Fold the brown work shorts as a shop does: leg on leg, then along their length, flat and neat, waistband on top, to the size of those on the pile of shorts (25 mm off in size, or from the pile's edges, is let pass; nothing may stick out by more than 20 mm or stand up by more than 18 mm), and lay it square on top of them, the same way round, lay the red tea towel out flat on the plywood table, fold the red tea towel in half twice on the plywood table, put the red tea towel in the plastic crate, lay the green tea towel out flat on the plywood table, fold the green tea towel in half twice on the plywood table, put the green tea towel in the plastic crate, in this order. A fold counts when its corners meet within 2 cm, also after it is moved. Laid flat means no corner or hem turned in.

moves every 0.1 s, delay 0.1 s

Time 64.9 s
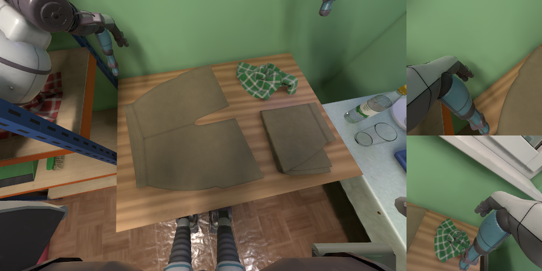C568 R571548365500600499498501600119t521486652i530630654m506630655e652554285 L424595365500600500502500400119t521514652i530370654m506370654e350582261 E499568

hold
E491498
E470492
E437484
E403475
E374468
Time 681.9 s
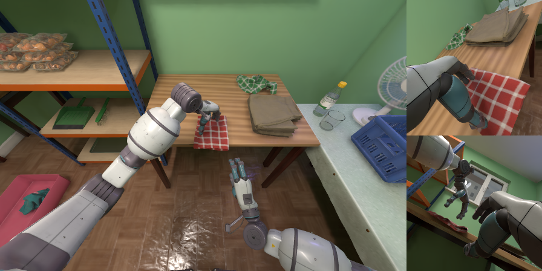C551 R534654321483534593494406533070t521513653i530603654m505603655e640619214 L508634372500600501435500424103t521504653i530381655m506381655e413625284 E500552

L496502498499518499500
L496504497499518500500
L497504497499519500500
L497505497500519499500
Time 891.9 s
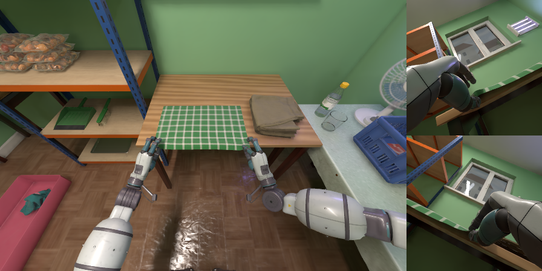C551 R555652349475534591491406532012t519547653i527562655m506597653e653595246 L444652348524534591491594467040t522457654i530396655m506398655e412646181 E500552

Rt506535484m500494499 Lt499497500
Lt500497500
Rt511526488 Lt500497500
Rt510514494i499488493m500498500 Lt500497500
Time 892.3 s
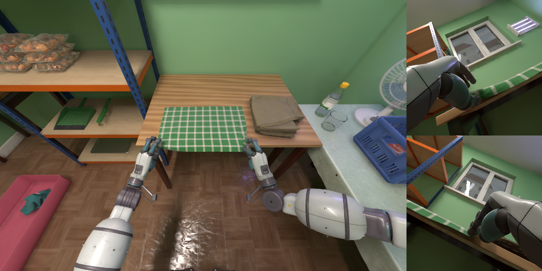C551 R555652349475534591491406532000t514569644i529549650m506589652e653595246 L444652348524534591491594467037t521454654i530396655m506398655e412646181 E500552

Lt500497500
Rt511514494 Lt500497500
Lt500496500
Lt500496500
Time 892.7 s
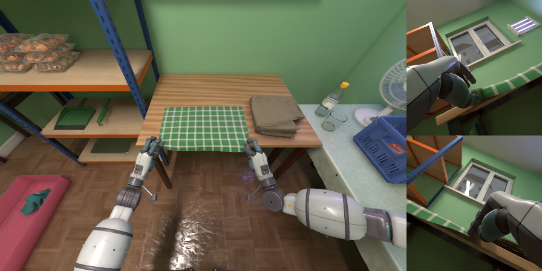C551 R555652349475534591491406532000t513569645i529549649m506587652e653595246 L444652348524534591491594467033t522450654i530396655m506398655e412646181 E500552

Lt500495500
Rm500499500 Lt500496498i500502499m500502499
Lt501486494i500509499m500506499
Lt500499500i500501500m500503500
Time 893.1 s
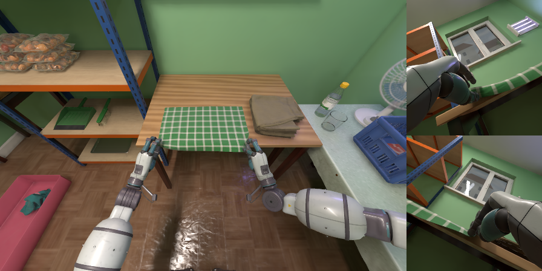C551 R555652349475534591491406532000t513569645i529549649m506587652e653595246 L444652348524534591491594467026t522444653i530397654m506399654e412646181 E500552

Li500502501m500504501
Li500504500m500504500
Li500505500m500505500
Li500505500m500505500
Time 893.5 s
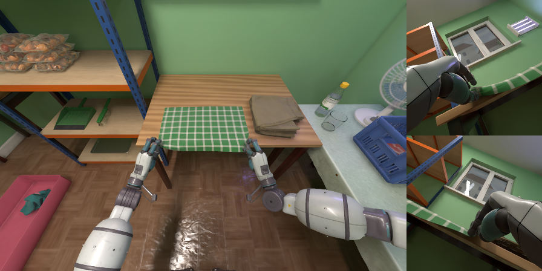C551 R555652349475534591491406532000t513569645i529549649m506587652e653595246 L444652348524534591491594467020t522444653i530403655m506405654e412646181 E500552

Li500505500m500505500
Li500505500m500505500
Li500506500m500505500
Li500505500m500505500
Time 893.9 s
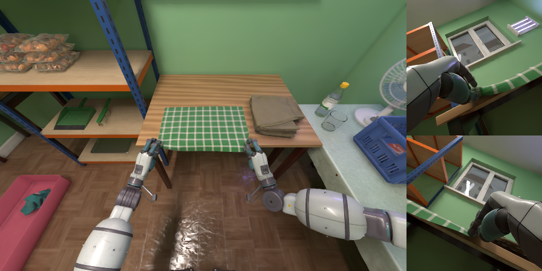C551 R555652349475534591491406532000t513569645i529549649m506587652e653595246 L444652348524534591491594467014t522445653i530409655m506411654e412646181 E500552

Li500506500m500505500
Lt500502500i500506500m500505500
Li500506500m500505500
Lt500502500i500506500m500505500
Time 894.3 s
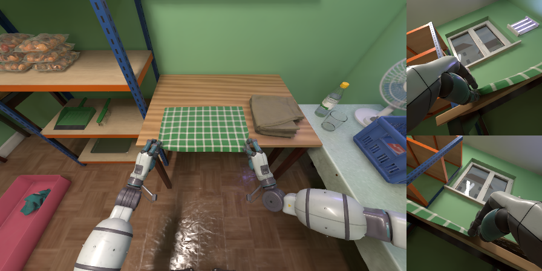C551 R555652349475534591491406532000t513569645i529549649m506587652e653595246 L444652348524534591491594467009t521446653i530416655m506417654e412646181 E500552

Lt500502500i500506500m500505500
Li500506500m500505500
Li500507500m500505500
Li500507500m500505500
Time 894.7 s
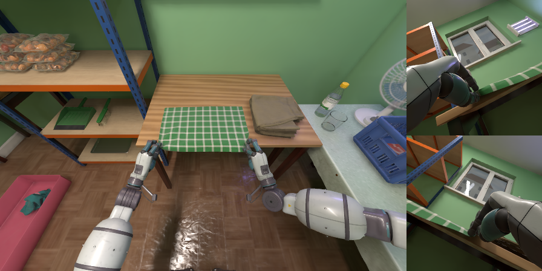C551 R555652349475534591491406532000t513569645i529549649m506587652e653595246 L444652348524534591491594467004t521448653i530423655m506424655e412646181 E500552

Li500507500m500505500
Li500507499m500505500
Li500508499m500505500
Li500505499m500505500
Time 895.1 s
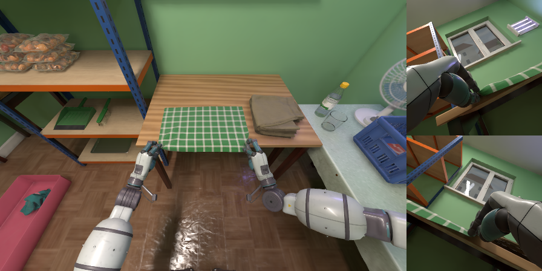C551 R555652349475534591491406532000t513569645i529549649m506587652e653595246 L444652348524534591491594467000t521450654i530429656m506430655e412646181 E500552

Li500503499m500505500
Lm500505500
Lm500505500
Lt501485495i499512496m500504498
